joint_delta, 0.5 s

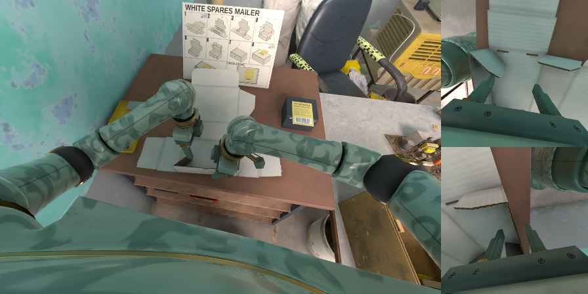R joints 60 10 -89 92 84 -80 6, 352 85 64, -6 33 -94, -99 -15 1, 44. L joints 34 31 -42 104 92 -128 3, 413 182 78, -3 -8 -100, 100 3 -4, 79. Torso joints 391. Base. Head 13 59. Camera 114 15 612, 50 12 -86, 23 -97 0

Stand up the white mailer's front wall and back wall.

R496500499495496505496500 L495499502500489507492501 B500500500
